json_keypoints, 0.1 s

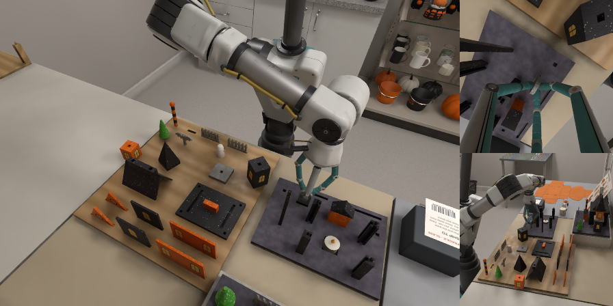R 408 198 61, 3 0 -100, -100 -3 -3, 4, tips 0 -12 199, 4 5 198, -6 5 197. Base. Camera 859 198 651, -60 -30 -74, -46 89 1
{"arm": {"points": [403.9, 197.8, 181.0, 419.7, 198.0, 61.4, 395.5, 197.2, 60.7], "thumb": [0.0, -11.6, 198.6], "index": [4.2, 4.7, 197.9], "middle": [-5.8, 4.8, 197.4]}, "base": [0.0, 0.0, 0.000]}

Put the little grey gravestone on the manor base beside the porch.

{"arm": {"points": [403.6, 197.7, 174.2, 417.4, 197.7, 54.6, 397.4, 197.1, 54.0], "thumb": [0.0, -2.5, 195.4], "index": [-3.0, -3.2, 194.4], "middle": [1.2, -1.1, 194.2]}, "base": [0.0, 0.1, 0.000]}
